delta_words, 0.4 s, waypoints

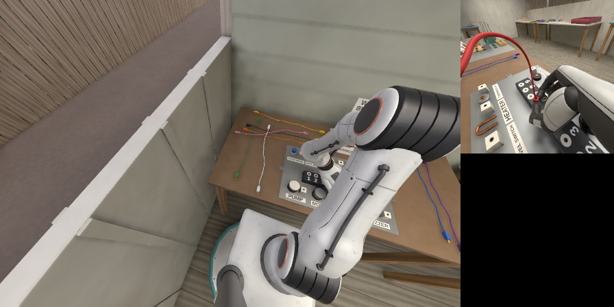R 566 712 296, 60 78 19, 34 -3 -94, 1, tips 25 52 154, 26 85 157, 10 64 89, -15 61 79, -32 60 71. Base. Head 22 56. Camera 751, 0 83 55, 100 0 0

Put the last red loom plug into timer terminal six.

R right 0 tipaway 0 open 18t499485500i498513499m499499508r500498505l500498504 B500500500
